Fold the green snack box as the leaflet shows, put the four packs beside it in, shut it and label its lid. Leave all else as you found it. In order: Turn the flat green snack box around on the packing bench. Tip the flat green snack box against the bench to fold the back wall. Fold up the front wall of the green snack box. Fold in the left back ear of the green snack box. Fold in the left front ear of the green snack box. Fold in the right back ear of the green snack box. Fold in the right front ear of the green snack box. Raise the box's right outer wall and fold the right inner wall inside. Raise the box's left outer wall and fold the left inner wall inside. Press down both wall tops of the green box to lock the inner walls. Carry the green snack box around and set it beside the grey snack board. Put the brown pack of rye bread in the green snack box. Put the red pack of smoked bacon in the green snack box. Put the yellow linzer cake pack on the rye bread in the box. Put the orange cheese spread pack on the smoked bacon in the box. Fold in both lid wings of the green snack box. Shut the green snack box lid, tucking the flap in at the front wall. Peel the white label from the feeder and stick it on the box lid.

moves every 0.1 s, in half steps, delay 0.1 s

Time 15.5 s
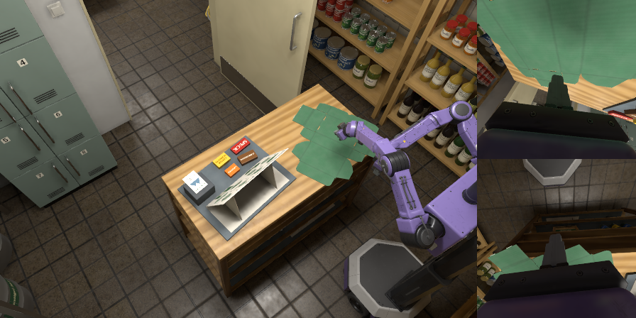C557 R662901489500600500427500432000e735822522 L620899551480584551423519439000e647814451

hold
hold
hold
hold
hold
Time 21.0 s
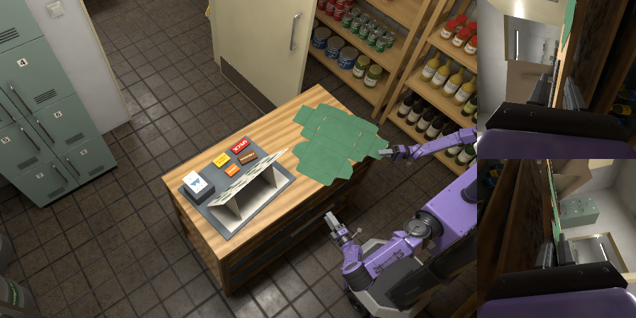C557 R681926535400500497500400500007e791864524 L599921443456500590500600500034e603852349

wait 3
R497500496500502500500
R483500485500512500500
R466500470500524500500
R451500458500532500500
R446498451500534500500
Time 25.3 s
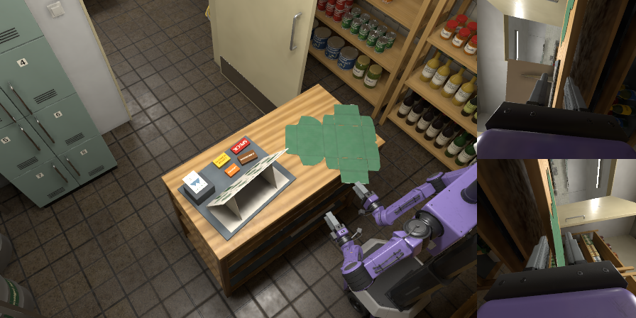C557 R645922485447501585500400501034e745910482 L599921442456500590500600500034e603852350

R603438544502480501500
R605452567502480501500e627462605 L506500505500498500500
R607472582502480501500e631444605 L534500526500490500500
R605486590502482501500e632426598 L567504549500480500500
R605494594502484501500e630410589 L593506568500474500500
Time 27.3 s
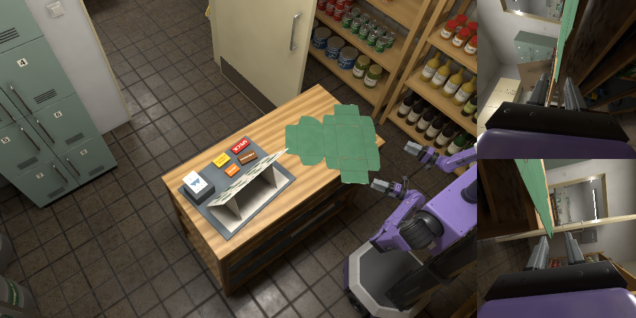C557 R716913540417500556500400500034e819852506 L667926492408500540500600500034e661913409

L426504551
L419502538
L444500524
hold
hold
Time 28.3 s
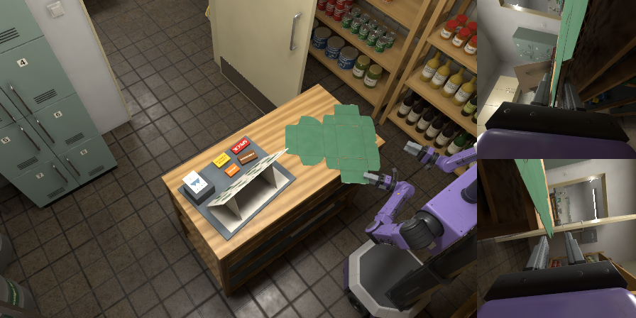C557 R716913540417500556500400500034e819852506 L654927500408500539500600500006e653910415

hold
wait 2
L496500498500502500500
L478500482500512500500
L457500465500522500500
L439500452500530500500
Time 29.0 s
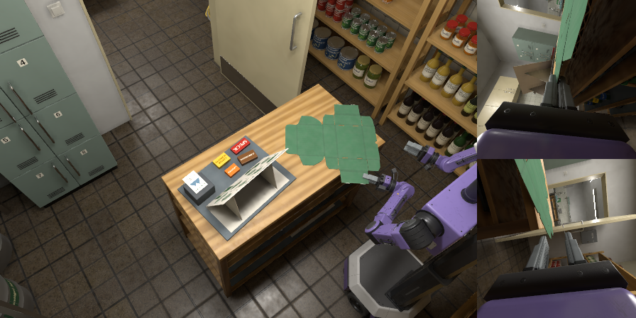C557 R716913540417500556500400500034e819852506 L653927499409500542500600500006e646910412

L432500449500532500500
L428498451500532500500
L429500454500530500500
L429500458500530500500e396438435
L427500462500530500500e405432435
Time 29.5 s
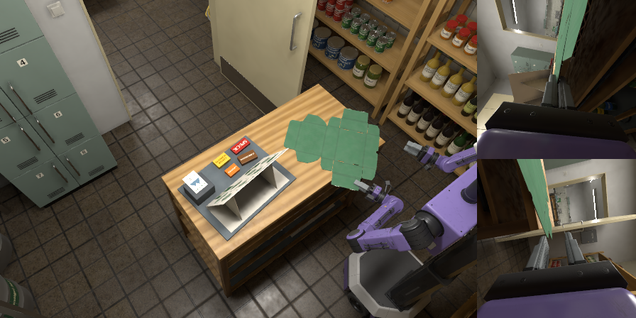C557 R716913540417500556500400500034e819852506 L640926490421501561500600500006e624903401

L427500466500532500500e414426435
L426500470500532500500
L426500473500532500500
L427500477500532500500
L429500481500532500500
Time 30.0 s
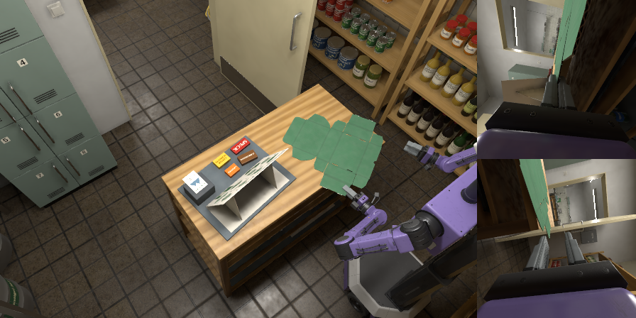C557 R716913540417500556500400500034e819852506 L623926483440500580500600500006e603884386

L427500484500532500500
L428500487500532500500
L428500491500532500500
L431500495500532500500
L436500498500530500500
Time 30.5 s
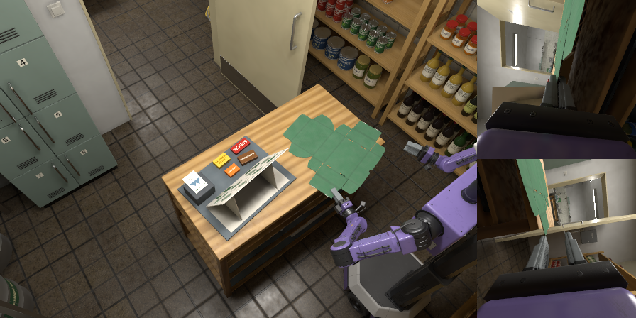C557 R716913540417500556500400500034e819852506 L608927480461500592500600500006e597869375

L454500498500522500500
hold
hold
hold
hold
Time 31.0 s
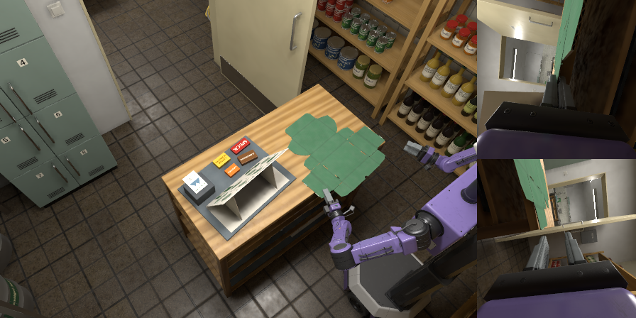C557 R716913540417500556500400500034e819852506 L601927480472500596500600500006e597865373

R486524488 L500500500500504500500
R469548476 L503500499500508500500
R457568465 L504500497500512500500
R458570464 L505500498500514500500
R469550473 L504500497500516500500
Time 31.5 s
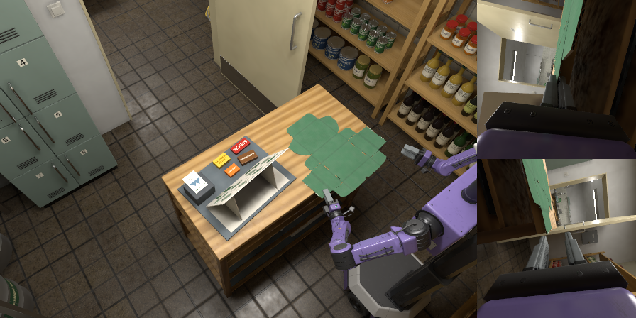C557 R712919537417500556500400500034e815858509 L601927479475500597500600500006e596865372

L504500497500514500500
hold
hold
L502500501500502500500
L500500500
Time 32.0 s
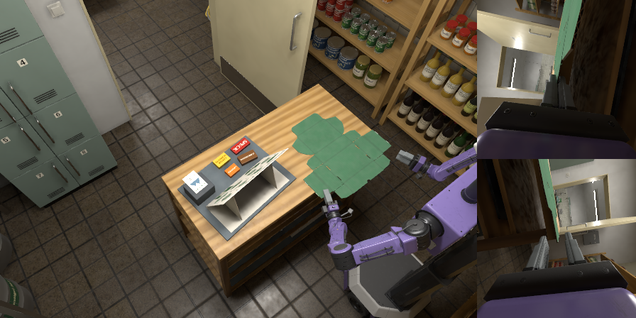C557 R708926533417500556500400500034e811864512 L602927479483500599500600500006e596864371

hold
hold
R475502523500498500500
R450504547500496500500 L500498500500500500510
R433504559e463524520 L499498502500492500500e504508496
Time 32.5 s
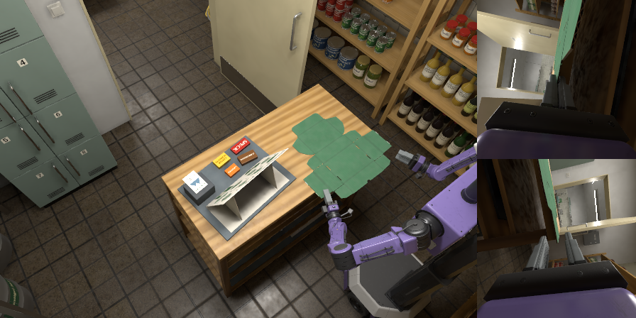C557 R706926535417500555500400500034e810865512 L602927479484500599500600500006e596863371

R433504554e463526517 L496500504500484500500
R440502544 L496500504500478500500
R447500534 L495500502500478500500
R464500523 L497500501500484500500
R480500513
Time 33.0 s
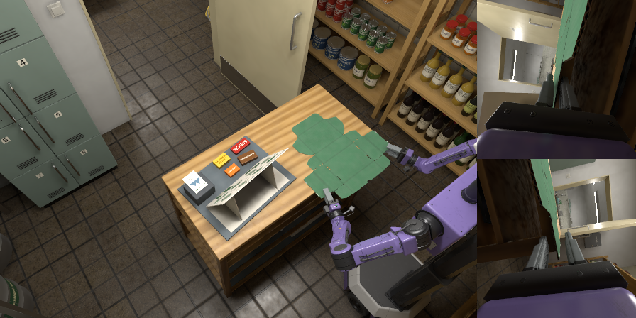C557 R694926546416500554500400500034e802870516 L601926480472500596500600500016e597866372

hold
hold
hold
R501498498500498500466 L500500500500500500484
R500500500
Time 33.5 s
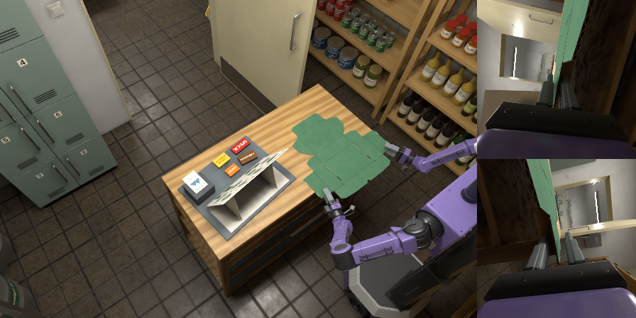C557 R692926547416500554500400500034e801870517 L601927480470500595500600500007e597866372

hold
R500500500
hold
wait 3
R501480503488502492500 L497482501487500491500
R501462503476502481500 L496464503476500481500
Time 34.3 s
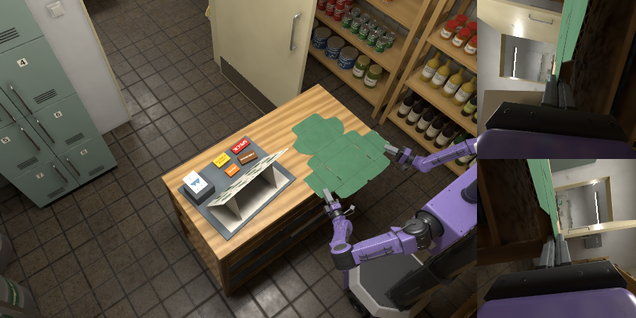C557 R692926547416502554499400501006e801869517 L601926480470502595501600498006e597866372

R500446504466502474500 L494450504466500474500
R501446503463502471500 L495448502463500471500
R498446504463502471500 L492448503463500471500
R497450505462500472500 L492452503463500471500
R500452504460500472500 L495454502463500471500
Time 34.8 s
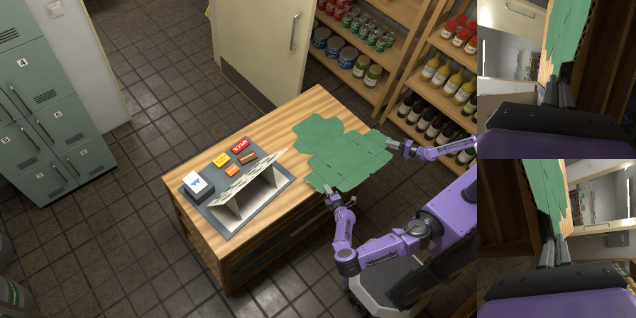C557 R691916547419528552482405523006e807859516 L600917481473528592517595476006e597856364

R504454500460500472500 L496456498461500470500
R506454496460502472500 L498458495461500470500
R508458493460502472500 L500460491461498470500
R510460494460500472500 L503464490461498470500
R511464492461500470500 L504468488460498469500
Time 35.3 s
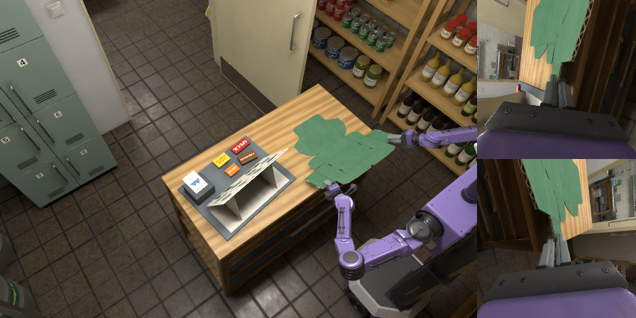C557 R691907547428556540465420548006e810850516 L600908481482556581535581452006e598848359

R512466488461500470500 L507470486459500471500
R514468485460500469500 L510472480459500471500
R518470482460500469500 L511474477459500471500
R519472480460500469500 L514476476459500471500
R520474477460500472500 L515478474459500471500
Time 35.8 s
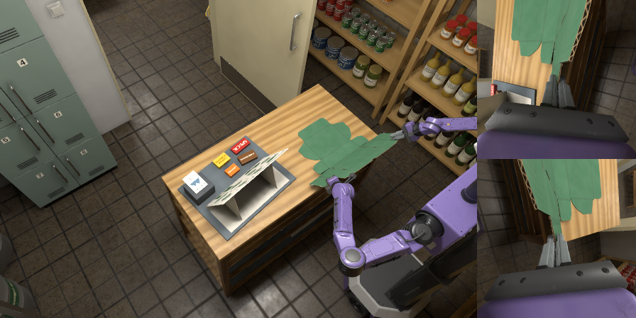C557 R694900544441578522451444567006e808844518 L602901478496577563549556434006e597843361

R524478474460502472500e477490515 L518480469459500471500
R528480467461500470500 L523484462459500471500
R532486462461500470500 L528488456459500471500
R528496467462500472500 L527498460460500472500
R520510477468500475500 L519510469465500476500e490498533
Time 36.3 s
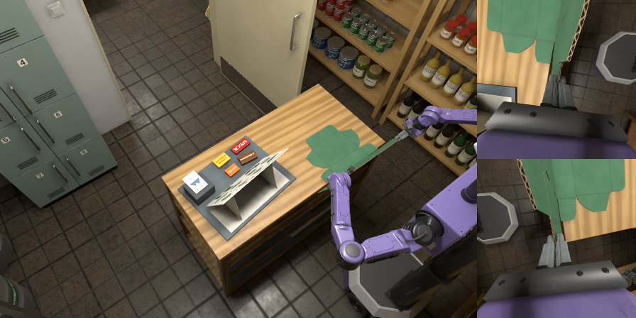C557 R698895537458591498442475578006e804842521 L607897471514591540557526422006e595839366

R507530495476500481500 L505532489473500482500e489502535
R496548513483500485500 L493550505480500486500
R484560528487500489500 L480562523485500490500
R477560538489502490500 L472564531487500491500
R478544531 L474546530491498496500
